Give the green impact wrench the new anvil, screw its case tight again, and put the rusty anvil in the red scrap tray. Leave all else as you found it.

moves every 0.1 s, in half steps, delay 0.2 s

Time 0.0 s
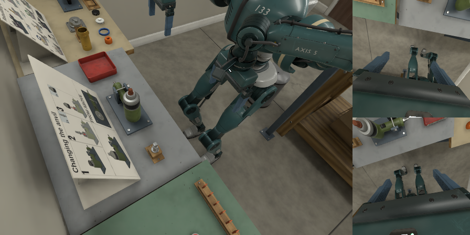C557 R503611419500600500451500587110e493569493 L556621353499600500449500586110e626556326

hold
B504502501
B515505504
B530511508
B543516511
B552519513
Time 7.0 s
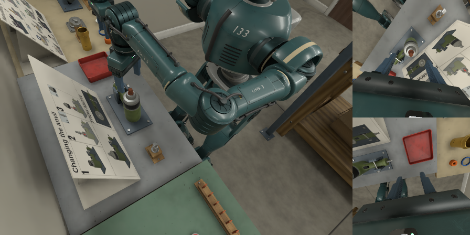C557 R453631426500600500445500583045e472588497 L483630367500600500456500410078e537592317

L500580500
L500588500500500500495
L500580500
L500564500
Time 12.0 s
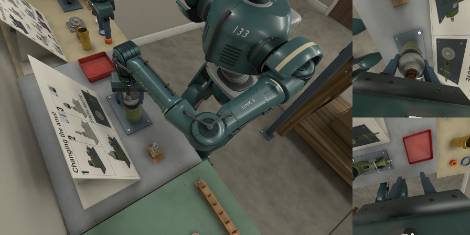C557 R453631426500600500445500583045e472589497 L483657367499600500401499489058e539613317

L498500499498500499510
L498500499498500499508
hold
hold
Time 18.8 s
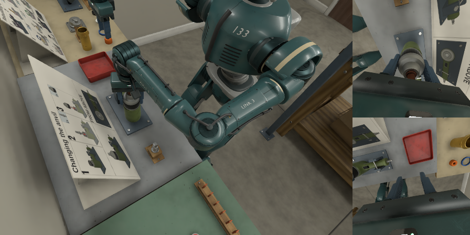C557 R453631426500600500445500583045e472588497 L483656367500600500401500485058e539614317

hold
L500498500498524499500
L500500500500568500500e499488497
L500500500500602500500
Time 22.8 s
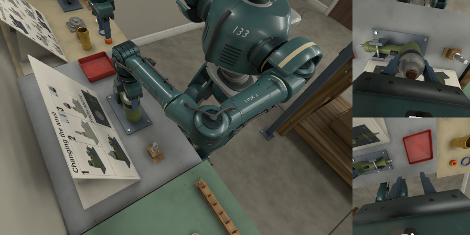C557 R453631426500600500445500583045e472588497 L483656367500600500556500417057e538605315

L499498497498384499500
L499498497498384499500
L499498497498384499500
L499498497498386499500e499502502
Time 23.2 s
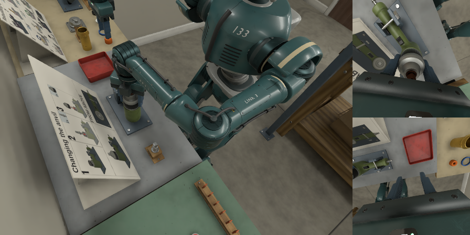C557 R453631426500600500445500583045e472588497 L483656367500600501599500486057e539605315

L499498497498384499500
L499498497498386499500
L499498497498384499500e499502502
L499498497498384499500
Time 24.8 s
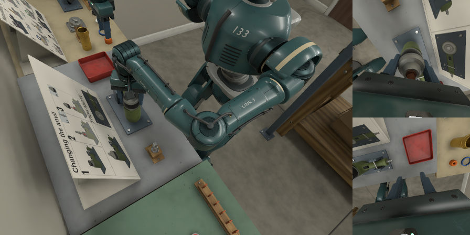C557 R453631426500600500445500583045e472589497 L483656367500600500400500496057e539612316

hold
L499498497500500500510
L499498497500500500509
hold
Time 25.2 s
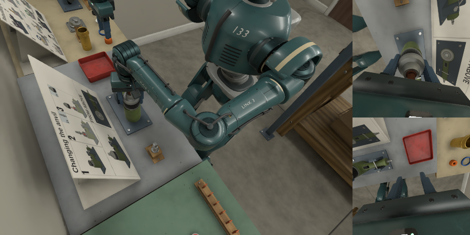C557 R453631426500600500445500583045e472588497 L483656367500600500401500484057e539613317

hold
L500500500498508499500
L500502500498546499500
L500500500500588500500e499486497
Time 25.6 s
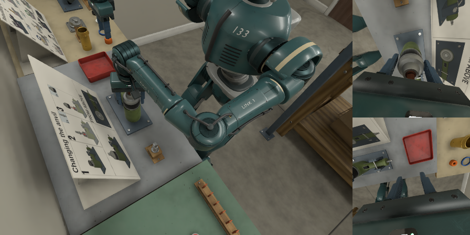C557 R453631426500600500445500583045e472588497 L483656366500600500401500484066e539613317

L500500500501610498500
L500500500501614498500
L499500502502614501500
L500500500502614501500
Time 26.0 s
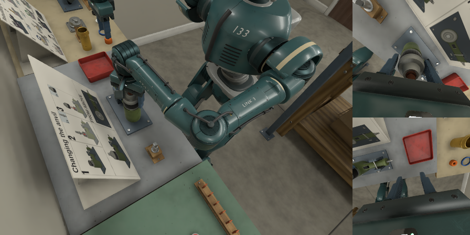C557 R453631426500600500445500583045e472588497 L483656366500600500411501546066e538611316

L503500499500614500500e499486497
L500500500500614500500
L500500500500614500500
L500500500500612500500
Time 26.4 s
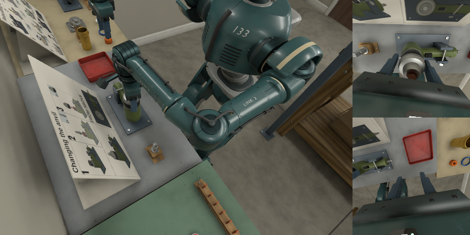C557 R453631426500600500445500583045e472588497 L483656366500600500464500593066e539609316

L500500500500614500500
L500500500500614500500e497488501
L500500500500614500500
L500500500501616498500
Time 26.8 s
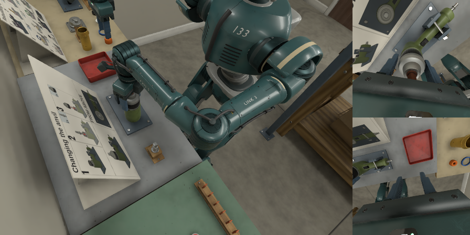C557 R453631426500600500445500583045e472588497 L483656366500600500554500584066e539608316

L500500500500614500500
L500500500500614500500e501492498
L500500500500614500500
L500500500500614500500
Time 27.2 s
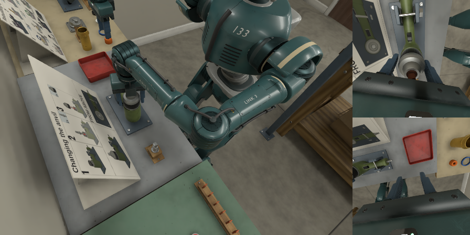C557 R453631426500600500445500583045e472588497 L483656366500600500599500516066e538606315

L500500500500614500500
L500500500500614500500e502492497
L500500500501616498500
L500500500501614498500
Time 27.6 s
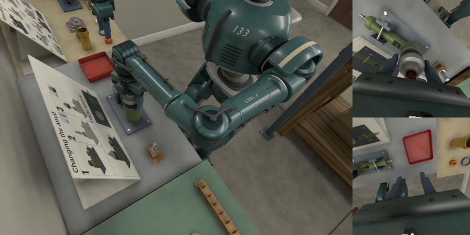C557 R453631426500600500445500583045e472588497 L483656366500600500578500437066e538605315

L500498500502614501500
L500500500502608501500e502492497
L500500500500568500500
L500500500500526500500
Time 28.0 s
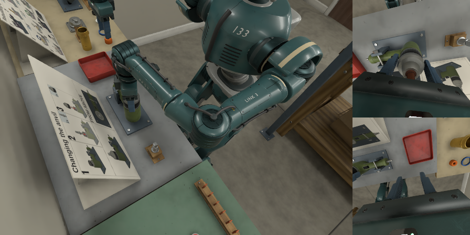C557 R453631426500600500445500583045e472588497 L483656366500600500507500400066e538604315

hold
L500500500500500500460
L500500500500500500460
L500500500500500500460
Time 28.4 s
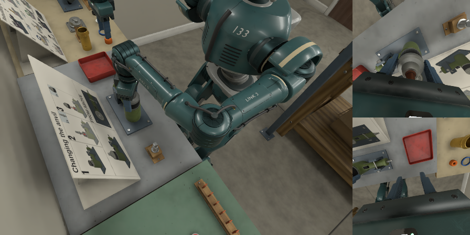C557 R453631426500600500445500583045e472588497 L483656366500600500486500401066e538603315

L499500497500498500490
L499500497500492500490
L499500497500454500490
L499500497500410500500
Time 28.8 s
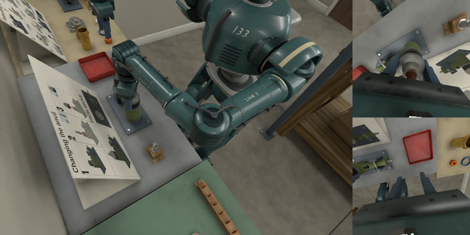C557 R453631426500600500445500583045e472588497 L483656367500600500486500401057e538603315

L499500497500388500500
L499500497498384499500e500498500
L499500497498384499500
L499500497498384499500
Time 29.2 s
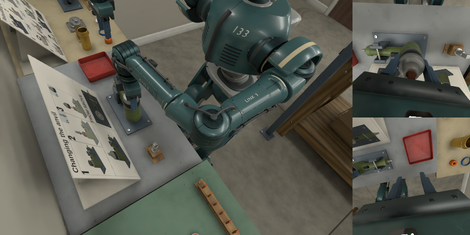C557 R453631426500600500445500583045e472588497 L483656367500600500547500412057e538605315

L499500497498384499500
L499500497498384499500
L499500497498384499500
L499500497498386499500e499502502
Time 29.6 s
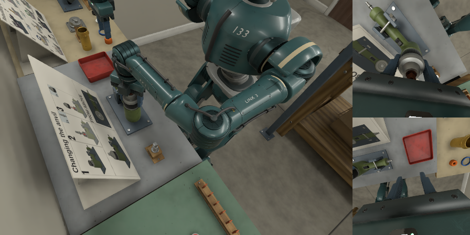C557 R453631426500600500445500583045e472589497 L483656367500600501597501476057e538605315

L499500497498384499500
L499500497498382499500
L499500497498384499500e499502502
L499500497498386499500
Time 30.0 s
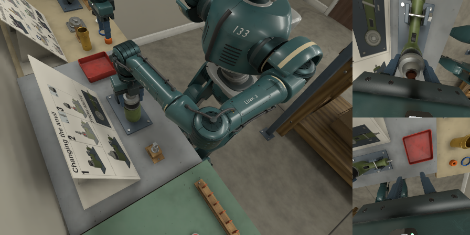C557 R453631426500600500445500583045e472588497 L483656367499600500583500556057e539606315

L499500497498384499500
L499500497500386500500
L499500497500384500500e499504502
L499500497498386499500
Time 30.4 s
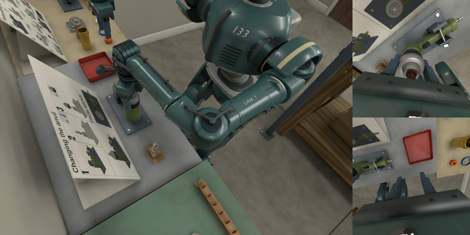C557 R453631426500600500445500583045e472588497 L483656367500600500525500597057e538608316

L499500497498386499500
L499500497498384499500
L499500497498384499500
L499500497498386499500e498504503
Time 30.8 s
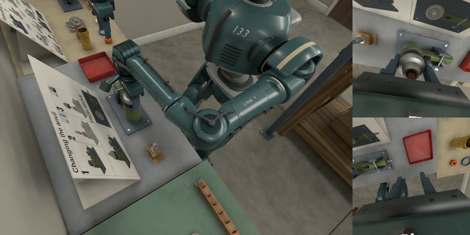C557 R453631426500600500445500583045e472588497 L483656367500600500436500577057e538609316

L499500497498384499500
L499500497498392499500
L499500497498430499500
hold
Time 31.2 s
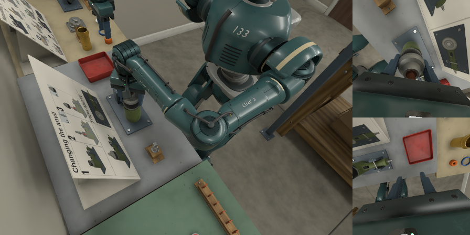C557 R453631426500600500445500583045e472588497 L483656367500600500400500505057e539611316

hold
hold
L499500497500500500510
L499500497500500500509
hold
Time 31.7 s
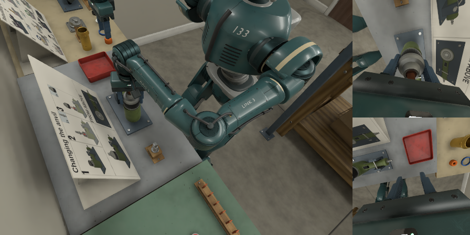C557 R453631426500600500445500583045e472588497 L483656367500600500401500485057e539612317

hold
L501500503498524499500
L500500500500568500500
L500500500501602498500e499486497
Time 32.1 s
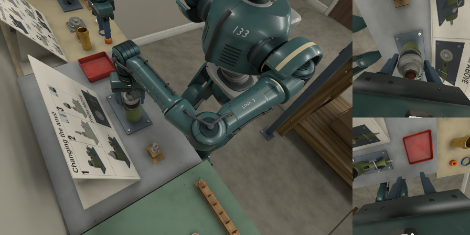C557 R453631426500600500445500583045e472588497 L483656366499600500401500484066e539612316

L500500500501612498500
L500500500500616500500
L500500500500614500500
L500500500500614500500e498486499
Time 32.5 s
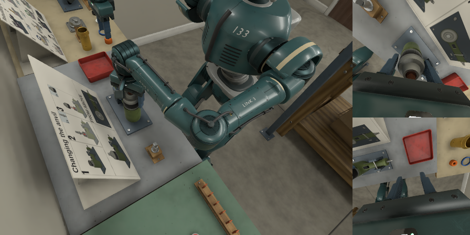C557 R453631426500600500445500583045e472588497 L483656366500600500411500546066e538610316

L500500500500616500500
L500500500502614501500
L500500500501614498500
L500500500501612498500
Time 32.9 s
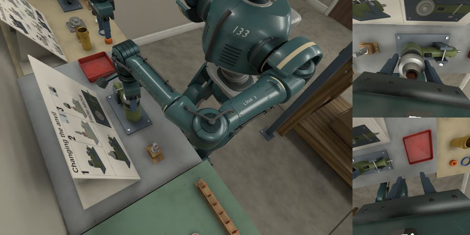C557 R453631426500600500445500583045e472588497 L483656366500600500475500597066e538608316

L500500500500614500500e498486499
L500500500500614500500
L500498500500614500500
L502500501500614500500
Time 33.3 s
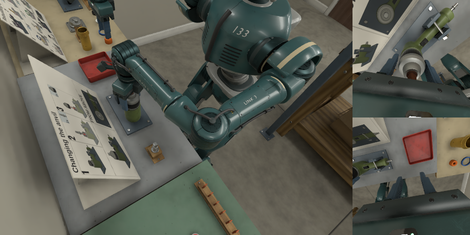C557 R453631426500600500445500583045e472589497 L483656366500600500555500584066e538607315

L500500500500614500500
L500500500500616500500e501492498
L500500500501614498500
L500500500501614498500
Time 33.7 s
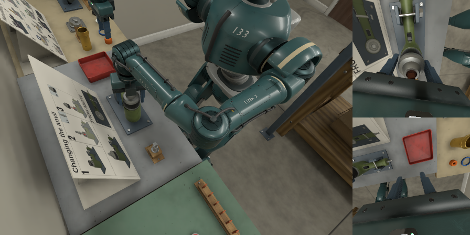C557 R453631426500600500445500583045e472589497 L483656366500600500599500516066e538606315

L500500500502614501500
L500500500502614501500e502492497
L500500500502614501500
L500500500500616500500
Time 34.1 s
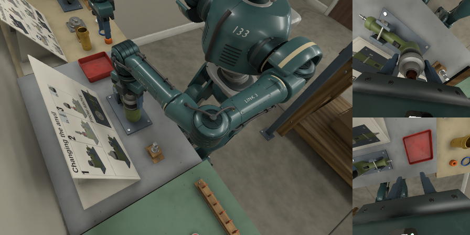C557 R453631426500600500445500583045e472588497 L483656366500600500578500437066e538605315

L500500500500614500500
L500500500500588500500
L500500500500544500500
hold
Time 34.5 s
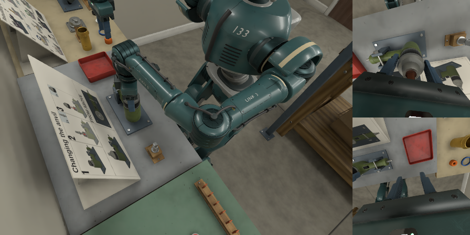C557 R453631426500600500445500583045e472588497 L483656366500600500516500401066e538604315

hold
L500500500500498500460
L500500500500500500460
L500500500500500500460
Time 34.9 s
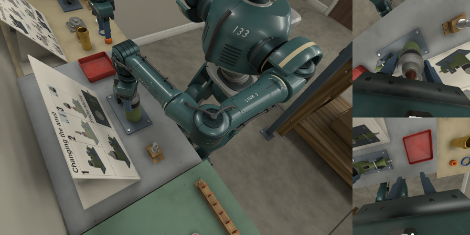C557 R453631426500600500445500583045e472588497 L483656366500600500486500401066e538604315

L499500497500500500490
L499500497500474500490e501494498
L499500497500430500490
L499498497500398500500
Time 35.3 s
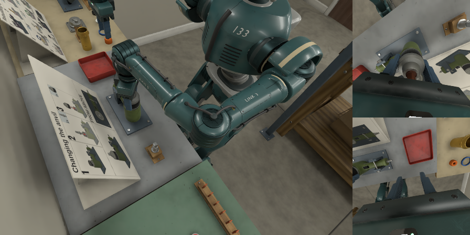C557 R453631426500600500445500583045e472588497 L483656367500600500486500401058e538604315

L499498497500386500500
L499498497500384500500e501500498
L499498497498384499500
L499498497498384499500
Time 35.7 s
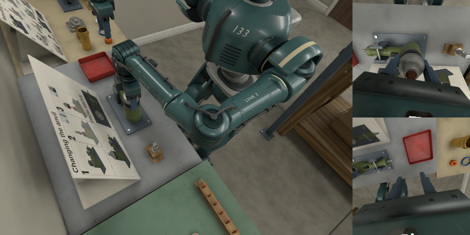C557 R453631426500600500445500583045e472588497 L483656367500600500537500407058e538604315

L499498497498384499500
L499496497498384499500e500500500
L499496497498384499500
L499496497498382499500
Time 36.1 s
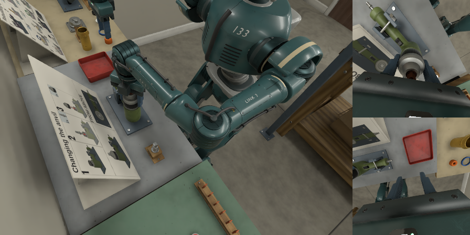C557 R453631426500600500445500583045e472588497 L483656367500600501597500476058e539605315

L499496497498384499500
L499496497498386499500e499498502
L499496497498382499500
L499494497498384499500
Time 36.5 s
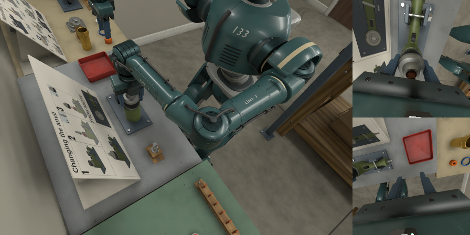C557 R453631426500600500445500583045e472589497 L483656367499600501584500555058e539606315

L499494497498386499500
L499494497500384500500
L499494497500382500500e500502500
L499494497498384499500
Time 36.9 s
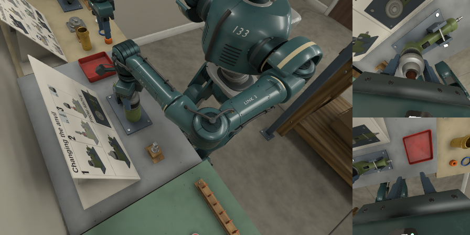C557 R453631426500600500445500583045e472588497 L483655367500600500525500597058e538608316

L499494497498386499500
L499494497498384499500
L499492497498384499500e499500502
L499492497498384499500e499498502
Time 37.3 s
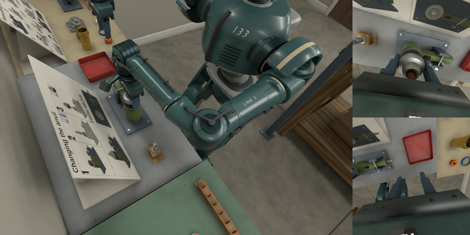C557 R453631426500600500445500583045e472588497 L483655367500600500445500584058e538609316

L499492497498384499500e498502503
L499492497498410499500
L499492497498452499500
hold
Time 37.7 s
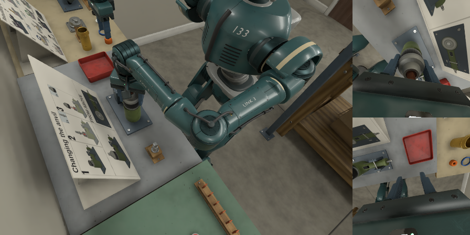C557 R453631426500600500445500583045e472588497 L483655367500600500400500506058e539611316

L500500500500498500500
hold
L500486500
L500464500
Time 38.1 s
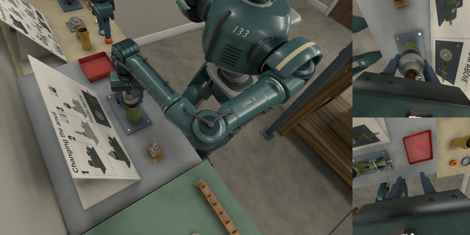C557 R453631426500600500445500583045e472588497 L483655366500600500401500484058e538611316

L500442500e497460498
L501430503e498442496
R507500488e499500502 L502416497e499422497
R519502465e486494476 L507404492e506406494
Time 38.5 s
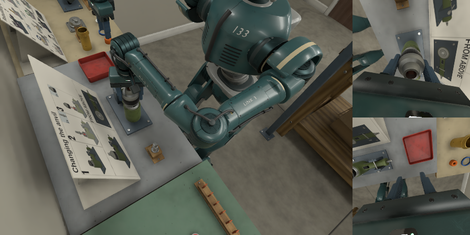C557 R453631426500600500445500583045e472588497 L483650366500600500401500484058e538607316

R532502438e475486453 L521416473e526414476
R542504418e469480435 L545452443e549450448
R547506409e469480423 L561488420e570474428
R547504405 L569500411e582486423
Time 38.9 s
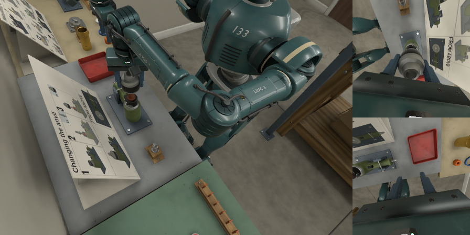C557 R456631419500600500445500583045e469587492 L485630364500600500401500484058e540589314

R547504405 L571504412e587498428
R548506407 L570506413
R549506406 L570506413
R549506406 L568506412
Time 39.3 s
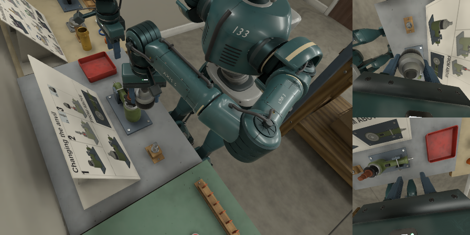C557 R466632400500600501445499583045e463583474 L499629347499600500401499484058e556586299

R545504408 L568504412
R544504410e506488406 L568504412
R538504423e511490418 L569504415
R529502443e511494442 L569506415
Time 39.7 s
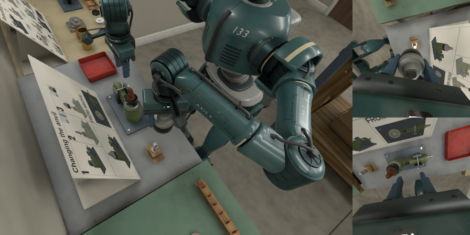C557 R476634380500600501445499583045e462581453 L514630328500600500401500484058e576589288

R518502466 L567504414
R508500486 L567504414
L567504414
L565504417500500500500
